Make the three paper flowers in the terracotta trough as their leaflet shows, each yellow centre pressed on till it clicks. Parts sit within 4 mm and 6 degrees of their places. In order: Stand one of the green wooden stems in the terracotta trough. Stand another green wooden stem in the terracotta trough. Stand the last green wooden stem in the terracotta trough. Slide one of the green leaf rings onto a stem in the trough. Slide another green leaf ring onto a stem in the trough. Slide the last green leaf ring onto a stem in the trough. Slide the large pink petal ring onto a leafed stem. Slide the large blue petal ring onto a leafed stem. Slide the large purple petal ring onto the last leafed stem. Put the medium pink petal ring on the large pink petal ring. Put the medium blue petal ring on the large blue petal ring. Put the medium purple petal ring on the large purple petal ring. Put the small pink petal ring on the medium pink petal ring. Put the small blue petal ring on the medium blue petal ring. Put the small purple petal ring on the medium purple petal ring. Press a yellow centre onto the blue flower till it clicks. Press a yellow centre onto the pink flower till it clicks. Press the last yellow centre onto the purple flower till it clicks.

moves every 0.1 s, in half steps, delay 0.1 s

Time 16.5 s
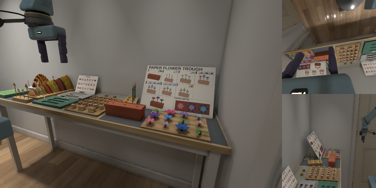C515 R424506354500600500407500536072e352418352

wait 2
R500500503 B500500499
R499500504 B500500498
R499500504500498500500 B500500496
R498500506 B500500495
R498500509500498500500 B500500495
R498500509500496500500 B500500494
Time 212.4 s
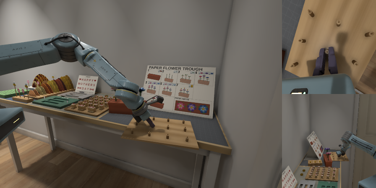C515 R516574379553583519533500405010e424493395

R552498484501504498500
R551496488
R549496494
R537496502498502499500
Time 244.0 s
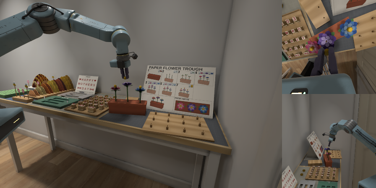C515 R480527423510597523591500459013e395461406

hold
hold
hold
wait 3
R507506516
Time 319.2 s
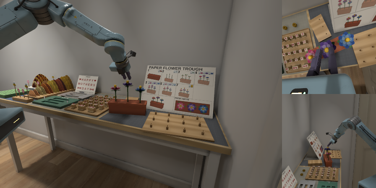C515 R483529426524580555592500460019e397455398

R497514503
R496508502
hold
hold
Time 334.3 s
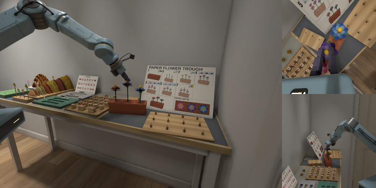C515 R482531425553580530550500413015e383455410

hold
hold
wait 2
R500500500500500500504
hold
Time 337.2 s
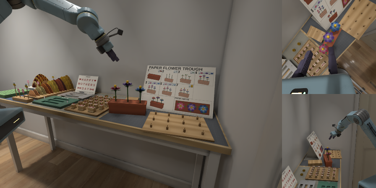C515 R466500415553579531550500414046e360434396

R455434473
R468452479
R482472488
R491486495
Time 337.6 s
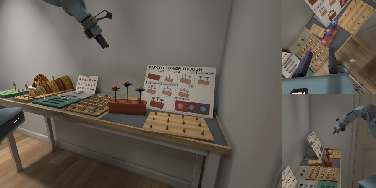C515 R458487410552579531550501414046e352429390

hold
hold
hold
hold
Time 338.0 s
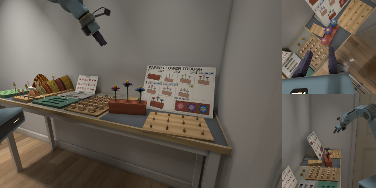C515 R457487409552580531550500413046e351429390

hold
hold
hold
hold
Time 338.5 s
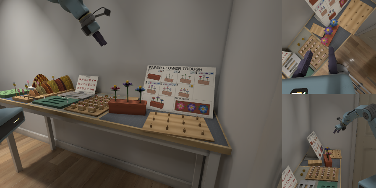C515 R457487409552580531550500413046e351429390

done
